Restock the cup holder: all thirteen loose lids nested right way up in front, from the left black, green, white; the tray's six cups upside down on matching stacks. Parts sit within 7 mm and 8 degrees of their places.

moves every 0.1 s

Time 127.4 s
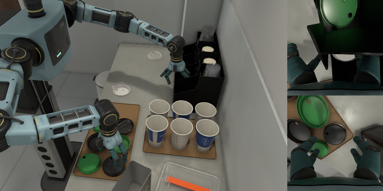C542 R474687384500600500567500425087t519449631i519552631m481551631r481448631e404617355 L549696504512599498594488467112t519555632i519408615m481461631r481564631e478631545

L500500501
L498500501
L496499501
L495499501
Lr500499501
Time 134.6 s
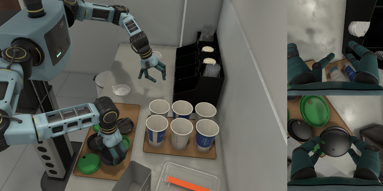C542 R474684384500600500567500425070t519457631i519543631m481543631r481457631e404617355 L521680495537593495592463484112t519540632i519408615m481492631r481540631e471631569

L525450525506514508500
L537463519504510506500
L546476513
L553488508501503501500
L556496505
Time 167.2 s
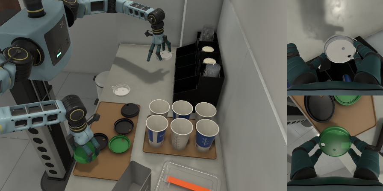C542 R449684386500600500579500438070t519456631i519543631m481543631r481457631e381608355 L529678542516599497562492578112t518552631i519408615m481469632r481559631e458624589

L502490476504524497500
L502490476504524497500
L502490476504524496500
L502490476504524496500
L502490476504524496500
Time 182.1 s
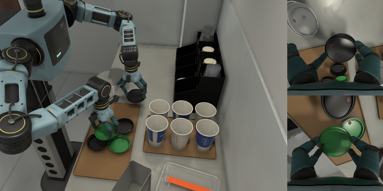C542 R465688418499600500579500438070t518456631i519543631m481543631r481457631e415622358 L492689478505600499593495464112t519554631i519408615m481472632r481565628e476633552

R532507570e571522539 L533481559500496495500t500494500r500496503
R532507569 L533482559499496495500
R532507568 L533482559499496495500
R532507568 L533482559499495495500
R532509568 L533482559499495495500
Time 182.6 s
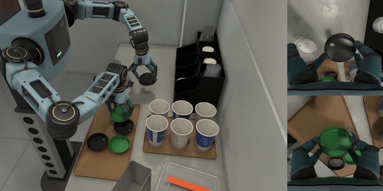C542 R478691445499600500579500438070t518456631i519543631m481543631r481457631e441631376 L507681501511599498595488470112t520552630i519408615m481471632r481561631e471627571

R530512564 L533482559500496495500
R523521548 L533482559500496494500
R514530530 L533482559499496494500
R506532513 L532481558499495494500e481486526
R501527504 L532481557499495495500
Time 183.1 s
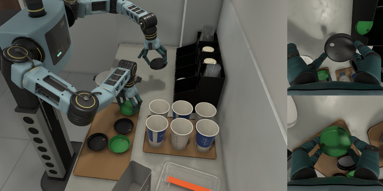C542 R486700462499600500579500438070t518456631i519543631m481543631r481457631e452636393 L521674525519598497595481476112t520552630i519408615m481471632r481561631e462622585

R500517499 L532481557499495495500
L533482557499496495500
L533482558499496494500
L532482557499496494500
L529484551499496495500
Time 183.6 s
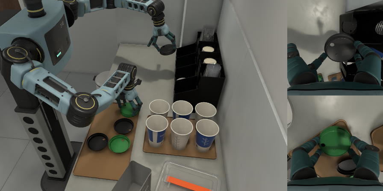C542 R486703461500600501579500439070t518456631i519543631m481543631r481457631e452638394 L533668546525597496595475481112t520552630i519408615m481471632r481561631e456619591

L525486543499496495500
R499502498 L516491528
R499502498499500500500
hold
Rt501505500i499491500m499492500r499508500 L500498501
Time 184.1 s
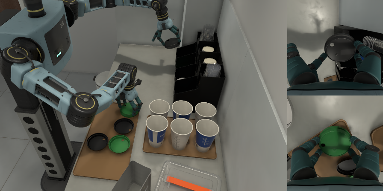C542 R486703461500600501579500439070t518456631i519543631m481543631r481457631e452638393 L540665558529596496594471485112t520552630i519408615m481471632r481561631e455618593

hold
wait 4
L499499497
hold
hold
hold
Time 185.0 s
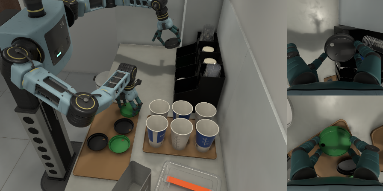C542 R486703461500600501579500439070t519456631i519543631m481543631r481457631e452638394 L540664557529596496594471485112t520552630i519408615m481471632r481561631e455618592

hold
R499500499500500500500
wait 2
R499500499
R499499499500500500500
hold
R499500499
hold
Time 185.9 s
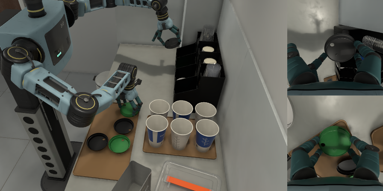C542 R486703462500600501579501439070t519456631i519543631m481543631r481457631e452638393 L540664557529596496594471485112t520552630i519408615m481471632r481561631e455618593

Ri499492500r499507500
Rt500503500i500496500m500496500r500504500 L507501497
Rt500499500i500501500m500501500r500499500 L521504495
Rt500497500i500502500m500503500r500497500 L535507493
Rt500495500i500504500m500504500r500495500 L545509491
Rt500488500i500512500m500511500r500488500 L543518491
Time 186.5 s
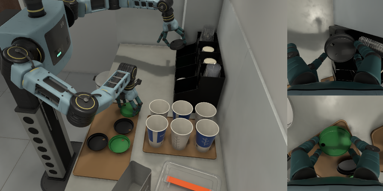C542 R486703462500600501579501439074t519454631i519545631m481545631r481455631e452638393 L548666556528596496595471485112t520552630i519408615m481471632r481561631e462619585

Rt500487500m500511500 L534529493
R498491498499500500500t500493500i500508500 L521540495
R498478497t500499500 L509547498
R496464493499502499500i500501500 L503549499501499502500
R493454487499504499500 L502547499501499506500
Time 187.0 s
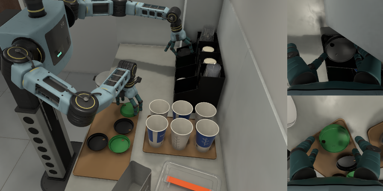C542 R486699461500600500579500439097t519443631i519556631m481555631r481444631e452636392 L559680554528596496595472485112t520552630i519408615m481471632r481561631e469624575

R484459475499508500500 L501540498502500508500
R474473459500514501500 L500533498502500507500
R466488447500518501500 L499522498501500505500
R460496441500521501500 L498512499501500502500
R458500439499522501500
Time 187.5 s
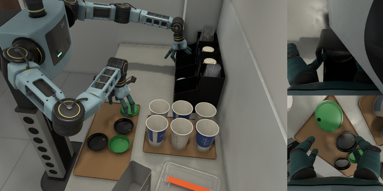C542 R477687446501600500566500425096t519444631i519556631m481556631r481444631e442631377 L560695554518598497597481485112t520552630i519408615m481471632r481561631e474628564

R457501439499522501500
R457502439499522501500
R458502439499522501500
R461502443500521501500
R465501449500519501500
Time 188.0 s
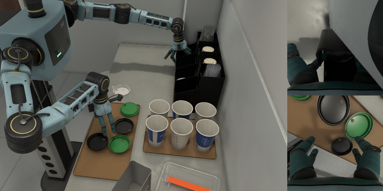C542 R461688422501600500541500409096t519444631i519556631m481556631r481444631e417625359 L560695554519598497597481485112t520552630i519408615m481471632r481561631e474628564

R473501462499514501500
R484500478499508501500
hold
hold
hold
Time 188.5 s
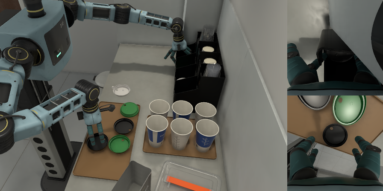C542 R454688412500600500530500405096t519444631i519556631m481556631r481444631e404620355 L560695554519598498597481485112t520552630i519408615m481471632r481561631e474628564

hold
hold
hold
hold
R499500499 L498499501
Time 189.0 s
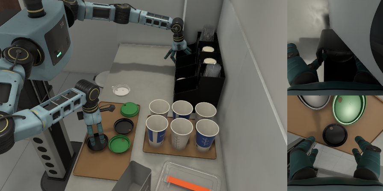C542 R454688412500600500530500404096t519444631i519556631m481556631r481444631e404620355 L560695554519598498597481485112t520552630i519408615m481471632r481561631e474628564

hold
hold
hold
R498500500 Lt500499500m500502499r500501500
Lt500512499m500485499r500502500
R499500500 Lt500515498m500482499
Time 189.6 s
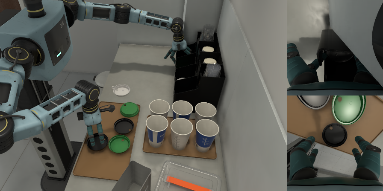C542 R454688412500600500530500404096t519444631i519556631m481556631r481444631e404620355 L560695554519598498597481485112t520555630i519408615m481468632r481562631e474628564

Lt500513498m500483499
Lt499499501m500496500
Lt499492502m500503500
Lt499491502m500506500
Lt500494501
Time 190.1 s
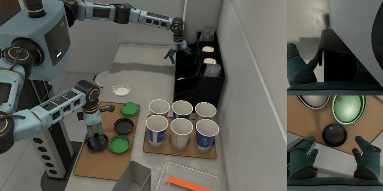C542 R454688412500600500530500404096t519444631i519556631m481556631r481444631e404620355 L560695554519598498597481485112t519561630i519408615m481457632r481563631e474628564

hold
hold
Lt500499500
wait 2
R499513500 L490500499503500503500
R499526500 L483502498505499506500
R499536500 L483509497505500506500
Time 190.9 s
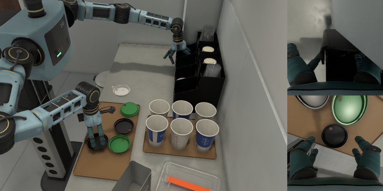C542 R454692412500600500530500404096t519444631i519556631m481556631r481444631e405621355 L558695554516599500597484484112t519556631i519408615m481460631r481563631e473628565

R499537500 L488517498
R499532500 L494519499501500502500
R499525500 L497516500
R499516500 L499509500
L500504500
